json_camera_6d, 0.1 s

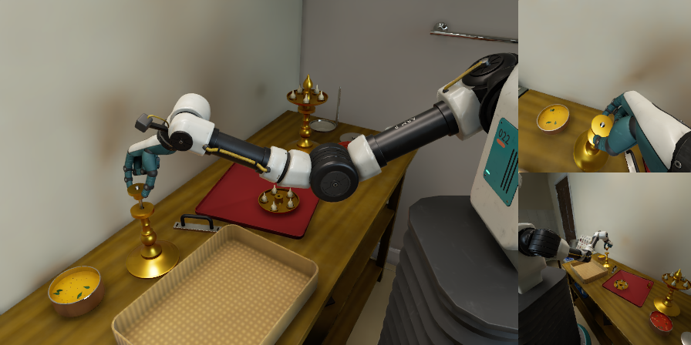R -276 34 885, -23 95 22, -79 -32 52, 24, tips 15 20 124, 16 73 125, 6 45 62, -10 43 56, -22 42 51. Base. Camera 728, -2 -84 -54
{"arm": {"position": [-0.276, 0.034, 0.885], "rotation": [-0.568, 0.054, -0.821, -0.789, -0.321, 0.525], "gripper": 0.024, "thumb": [0.015, 0.020, 0.124], "index": [0.016, 0.073, 0.125], "middle": [0.006, 0.045, 0.062], "ring": [-0.010, 0.043, 0.056], "little": [-0.022, 0.042, 0.051]}, "base": [0.000, 0.000, 0.000]}

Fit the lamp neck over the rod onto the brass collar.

{"arm": {"position": [-0.275, 0.055, 0.899], "rotation": [-0.568, 0.054, -0.821, -0.788, -0.322, 0.524], "gripper": 0.008, "thumb": [0.016, 0.038, 0.120], "index": [0.017, 0.056, 0.121], "middle": [0.006, 0.045, 0.062], "ring": [-0.010, 0.043, 0.056], "little": [-0.021, 0.041, 0.051]}, "base": [0.000, 0.000, 0.000]}
